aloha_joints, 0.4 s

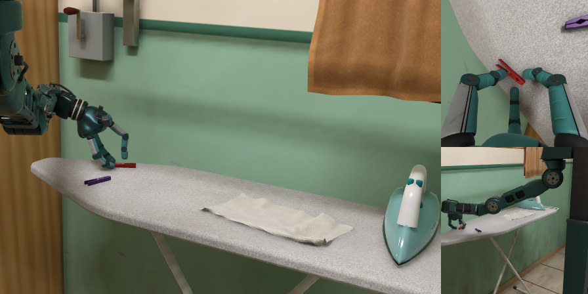R joints -34 59 36 -70 -91 -94, 658 174 902, 28 -41 -87, -49 72 -50, 36, tips 0 -26 152, 23 13 152, -23 13 153. Torso joints 594. Camera -460 -646 1321, 88 40 -26, 42 -90 6
[-0.588, 1.024, 0.627, -1.218, -1.583, -1.647, 0.24, 0.000, -0.026, 0.152, 0.023, 0.013, 0.152, -0.023, 0.013, 0.153, 0.594]

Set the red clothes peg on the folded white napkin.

[-0.588, 1.024, 0.623, -1.217, -1.581, -1.643, 0.14, 0.000, -0.019, 0.153, 0.016, 0.010, 0.152, -0.014, 0.008, 0.153, 0.594]
